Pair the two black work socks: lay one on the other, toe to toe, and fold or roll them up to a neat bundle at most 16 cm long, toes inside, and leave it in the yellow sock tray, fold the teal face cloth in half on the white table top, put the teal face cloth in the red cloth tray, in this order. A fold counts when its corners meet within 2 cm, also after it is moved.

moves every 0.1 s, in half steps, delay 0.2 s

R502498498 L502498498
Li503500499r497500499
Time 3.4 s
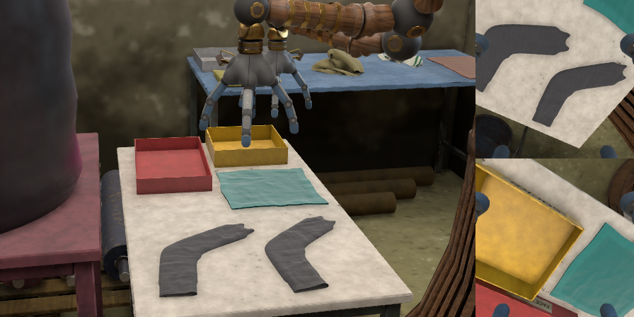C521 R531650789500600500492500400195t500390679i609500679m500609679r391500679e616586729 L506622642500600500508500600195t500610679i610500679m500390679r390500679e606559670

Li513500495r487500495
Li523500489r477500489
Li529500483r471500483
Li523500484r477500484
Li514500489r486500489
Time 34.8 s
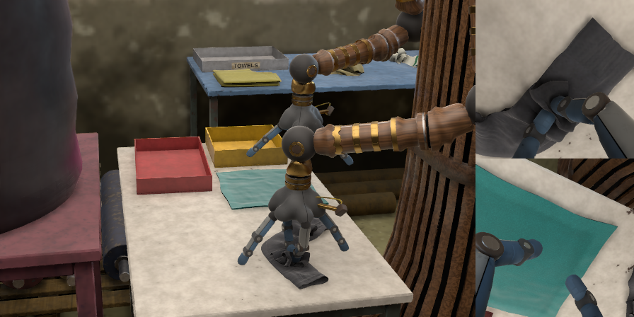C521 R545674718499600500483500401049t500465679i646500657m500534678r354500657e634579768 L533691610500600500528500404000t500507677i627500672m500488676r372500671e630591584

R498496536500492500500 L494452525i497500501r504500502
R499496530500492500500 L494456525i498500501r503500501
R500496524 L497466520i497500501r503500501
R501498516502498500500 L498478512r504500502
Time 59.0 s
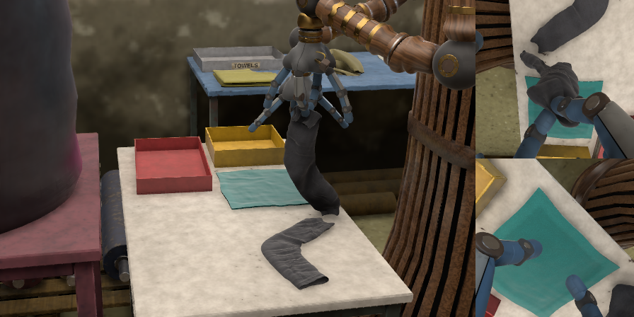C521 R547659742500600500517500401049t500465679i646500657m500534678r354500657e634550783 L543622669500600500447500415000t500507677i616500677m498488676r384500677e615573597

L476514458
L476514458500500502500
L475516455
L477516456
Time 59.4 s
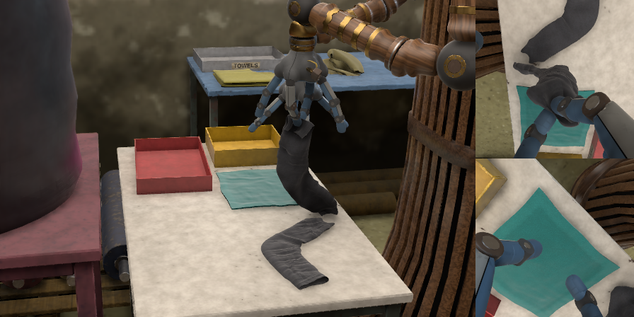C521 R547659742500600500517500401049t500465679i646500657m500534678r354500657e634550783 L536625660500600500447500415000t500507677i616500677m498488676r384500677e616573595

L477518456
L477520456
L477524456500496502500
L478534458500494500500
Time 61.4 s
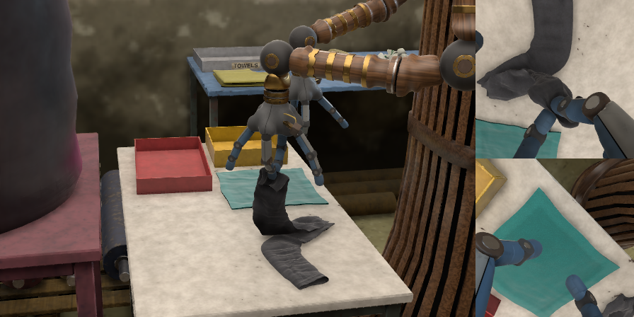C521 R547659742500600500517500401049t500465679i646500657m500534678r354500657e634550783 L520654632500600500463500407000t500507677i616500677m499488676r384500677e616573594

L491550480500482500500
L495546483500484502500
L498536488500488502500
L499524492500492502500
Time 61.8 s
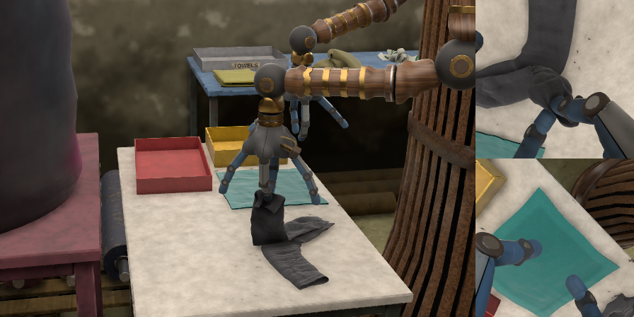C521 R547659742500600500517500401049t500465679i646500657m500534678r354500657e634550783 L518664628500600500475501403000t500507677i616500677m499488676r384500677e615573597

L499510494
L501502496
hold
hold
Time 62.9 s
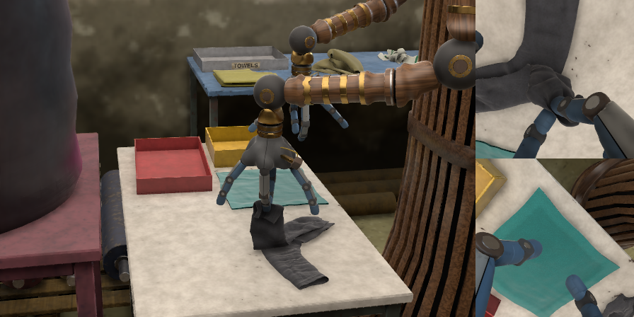C521 R547659742500600500517500401049t500465679i646500657m500534678r354500657e634550783 L518668626500600499480499402000t500507677i616500677m499488676r384500677e615573597

L527506460494482501500
L527508458494480501500
L527508456494480499500
L527508458492480499500e516496476
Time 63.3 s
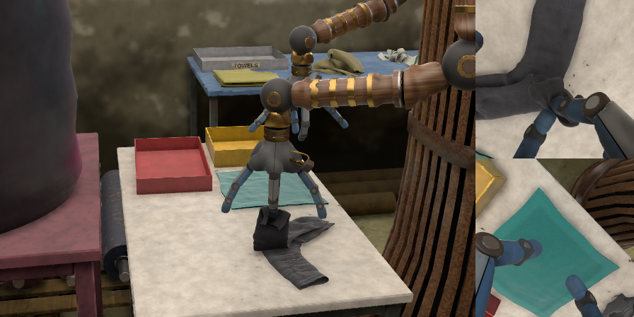C521 R547659742500600500517500401049t500465679i646500657m500534678r354500657e634550783 L522669619499600495492495400000t500507677i616500677m499488676r384500677e620572592

L527512460488480500500
L526518464486480500500
L525522468482480497500
L525524470480480497500
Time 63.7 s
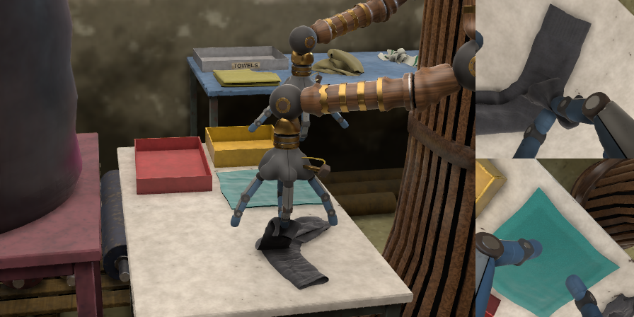C521 R547659742500600500517500401049t500465679i646500657m500534678r354500657e634550783 L528672609501599488508488401000t500507677i616500677m499488676r384500677e623572588

L522524475480482497500
L522522477480484497500
L515516482486488498500
L510510489490492498500
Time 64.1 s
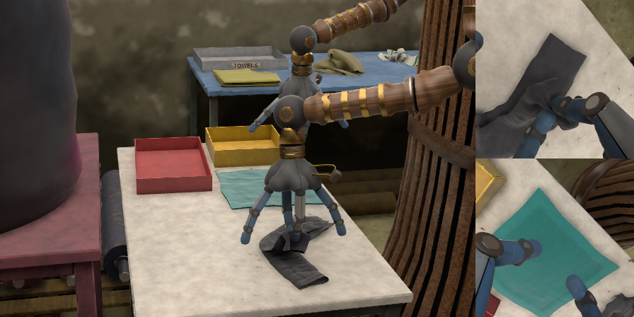C521 R547659742500600500517500401049t500465679i646500657m500534678r354500657e634550783 L534678602507596472523472407000t500507677i616500677m499488676r384500677e621572591

L507504495
hold
hold
hold
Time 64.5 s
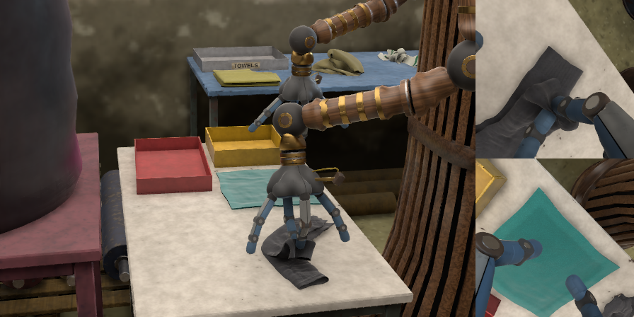C521 R547659742500600500517500401049t500465679i646500657m500534678r354500657e634550783 L535679600508595469526467409000t500507677i616500677m499488676r384500677e620572593

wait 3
L505502495
L506506491
L508512485
L511516480
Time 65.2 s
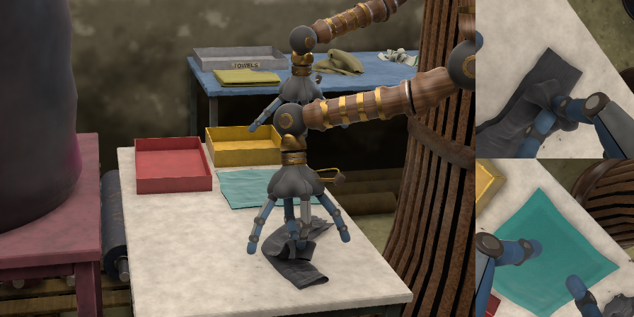C521 R547659742500600500517500401049t500465679i646500657m500534678r354500657e634550783 L535680600508595469526467409000t500507677i616500677m499488676r384500677e620572592

L511520480502500500500
L510522485506500501500
L507524495510500504500
L504524503514500504500
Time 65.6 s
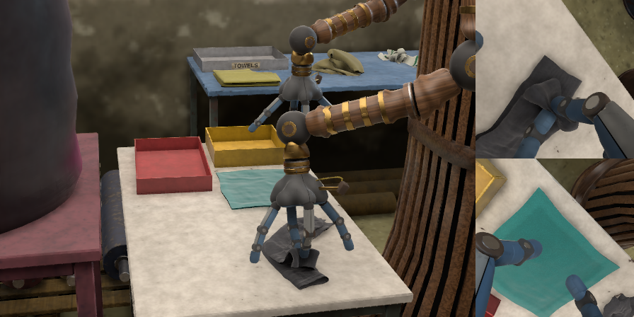C521 R547659742500600500517500401049t500465679i646500657m500534678r354500657e634550783 L537685596508595471526470408000t500507677i616500677m499488676r384500677e621572591

L499524506515500505500
L499524508519500505500
L501522508523500508500
L501520504523500508500
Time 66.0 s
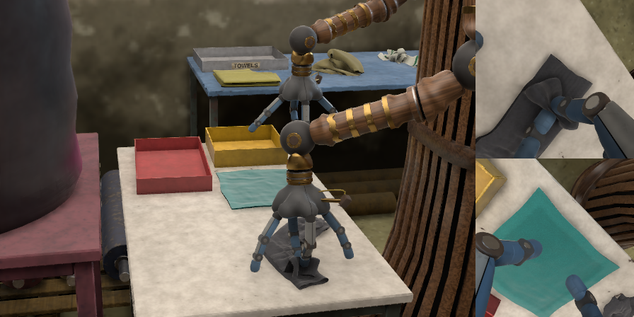C521 R547659742500600500517500401049t500465679i646500657m500534678r354500657e634550783 L537691598505599484527483405000t500507677i616500677m499488676r384500677e623572590

L502516500521500507500
L502512498519500505500m501535471
L503508494512500504500t500482487i508500496m501527480r492500496
L503504494506500503500t500498497i520500489m501510495r480500488e502496488
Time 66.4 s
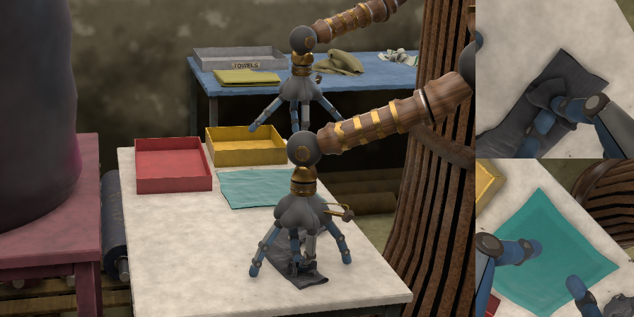C521 R547659742500600500517500401049t500465679i646500657m500534678r354500657e634550783 L537694599501600497527497404000t500507676i616500677m499488676r384500677e625571588

L503502492t500514502i522500486m501491502r479500487
L504502490t500511502i516500489m501494503r484500489
L504502490t500516503i514500489m500486504r487500490
L504502490t500512503m500489504r490500493
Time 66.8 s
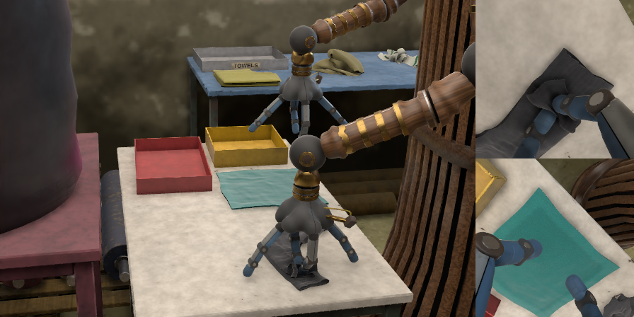C521 R547659742500600500517500401049t500465679i646500657m500534678r354500657e634550783 L537695597500600500527500404011t500515677i638500664m500484677r363500664e626571586

L506502489t500517503i506500496m500483503
L506502489t500513503i502500498m500487503r497500497
L506504489t500517502m499482502r499500499
L506504489t500513502m499485502
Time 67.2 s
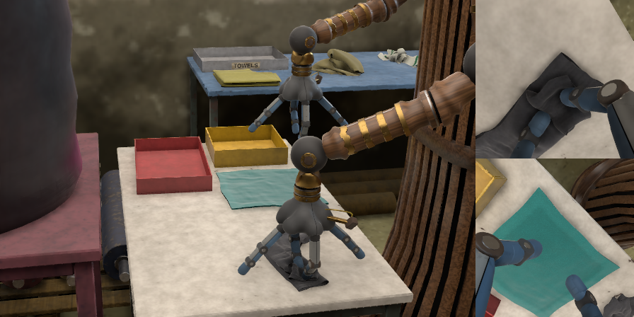C521 R547659742500600500517500401049t500465679i646500657m500534678r354500657e634550783 L537694596500600500527500404033t500527678i646500658m500475678r355500658e626570586

L506504489t500518502m499480502
L506504489t500515502m500483502
L506504489t500516501m500482501
L504504488t500515500m500482501
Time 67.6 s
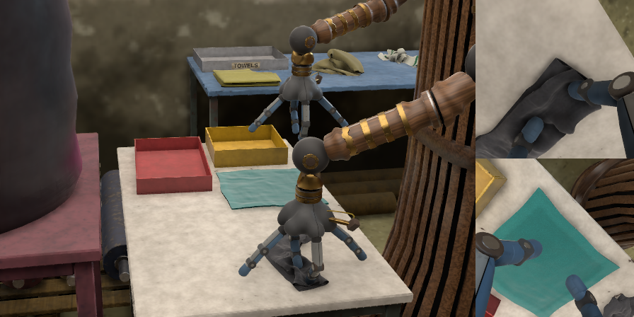C521 R547659742500600500517500401049t500465679i646500657m500534678r354500657e634550783 L538694594500600500527500404060t500541678i645500657m500461678r354500657e627570585

L504502488t500507500m500491501
L506502491t500492498i498500502m500510498r504500503
L506502491t500479495i496500504m500528492r507500506
L506500491t500470489i493500506m500541482r508500506
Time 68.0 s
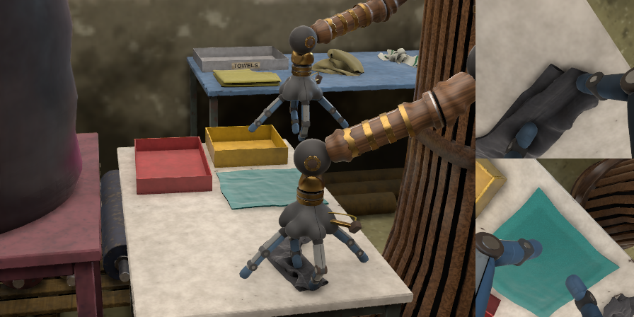C521 R547659742500600500517500401049t500465679i646500657m500534678r354500657e634550783 L539694592499600500527500404072t500546677i645500658m500455677r355500658e628570584

L503496492t500478491i492500506m500531485r508500506
L503488496t500491498i492500506m500512496r508500506
L502478498t500503505i492500506m500493508r508500505
L502468498t500508507i492500505m500486511r508500505
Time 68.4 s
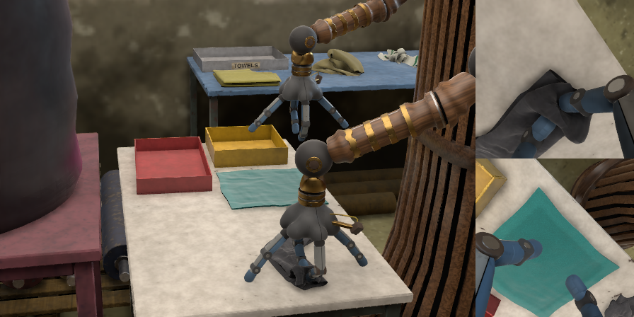C521 R547659742500600500517500401049t500465679i646500657m500534678r354500657e634550783 L539693590500600500527500404009t500519669i636500665m500491664r365500666e628570583

L499458506t500506505i492500505m500489509r508500505
L497452518t500500502i493500504m500495505r507500504
L494450527t500502502i501500500m500493504r499500500
L491454531t500511502i510500493m500484504r488500493
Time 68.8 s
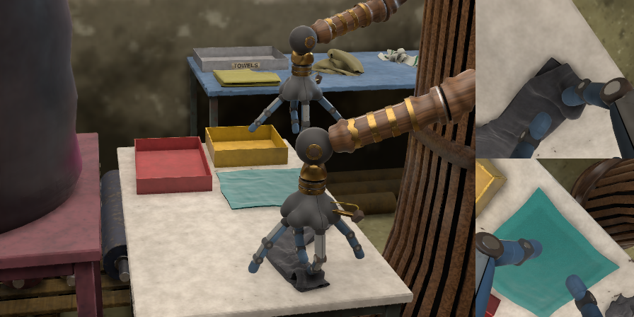C521 R547659742500600500517500401049t500465679i646500657m500534678r354500657e634550783 L539685592499600500527500404027t500525676i628500670m500478675r374500671e632568581

L494464525t500520503i518500487m500477504r482500488
L497478518t500518502i514500490m500481502r485500489
L499490508i509500493r491500492
Li503500497
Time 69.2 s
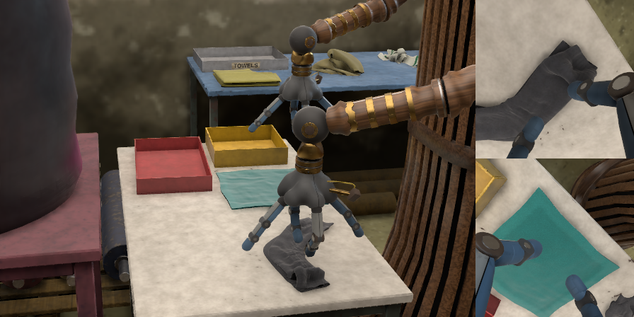C521 R547659742500600500517500401049t500465679i646500657m500534678r354500657e634550783 L537677597500600499527500404063t500542679i643500660m500459679r358500662e633568581

hold
Li504500496r496500496
L502498502i505500496r495500496
L505498509500504500500
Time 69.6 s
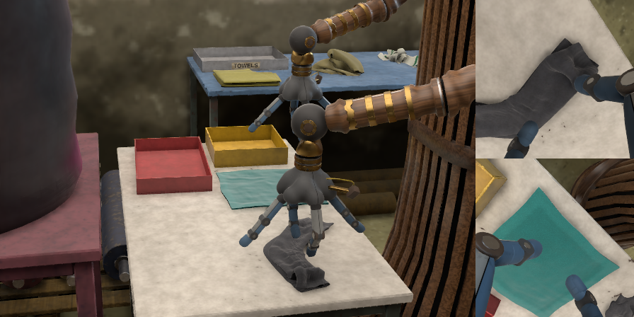C521 R547659742500600500517500401049t500465679i646500657m500534678r354500657e634550783 L537677597500600500527500404072t500546679i641500662m500455679r358500661e633568581

L507498519500510500500i504500496
L511498534500520500500i501500499r499500499e498498486
L514498549500528500500m500501500e495496483
L517496557500532500500t500499500m501500500
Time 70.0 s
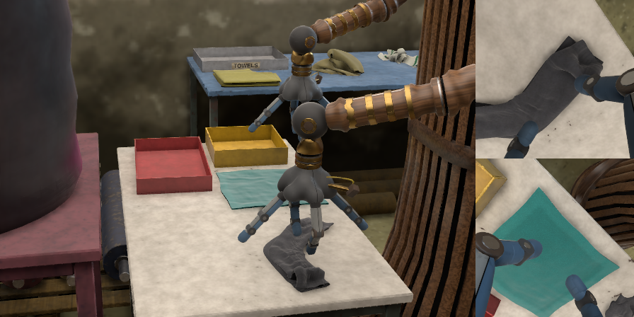C521 R547659742500600500517500401049t500465679i646500657m500534678r354500657e634550783 L538676602500600500519500402072t500546679i646500658m500455679r354500657e633568579

L518496562500534500500
L518496564502534500500
L518496564502534500500
L516496563500534500500m499500500
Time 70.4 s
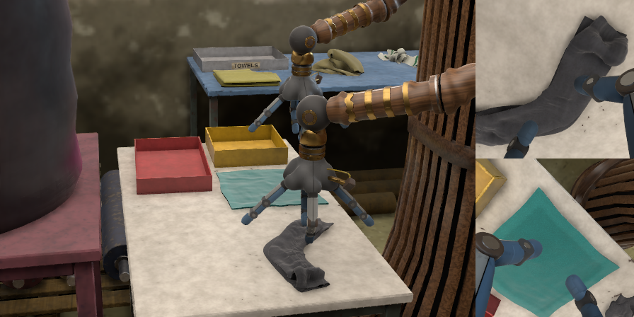C521 R547659742500600500517500401049t500465679i646500657m500534678r354500657e634550783 L542675617499600500490500400070t500545679i646500658m501455679r354500657e631567577

L516498563500536500500m499501500
L518500566500536498500
L519504570500534498500
L521508574502534500500
